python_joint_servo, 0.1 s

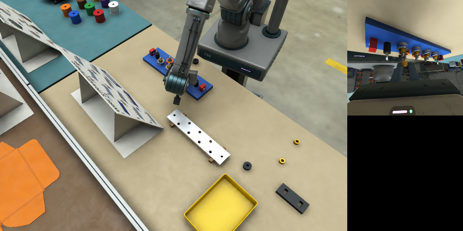R joints 0 37 1 105 -17 90 -12, 400 -56 88, -74 -29 -60, 37 -93 -1, 18. Torso joints 505. Base. Camera 1035 323 883, -45 -32 -83, -53 85 -4
arm.servo_j([0.000, 0.651, 0.024, 1.825, -0.289, 1.564, -0.216])
arm.gripper.move(0.018)
torso.move(0.505)
base.move(0.000, 0.000, 0.000)

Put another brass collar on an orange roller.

arm.servo_j([0.070, 0.640, -0.021, 1.890, -0.189, 1.554, -0.161])
arm.gripper.move(0.000)
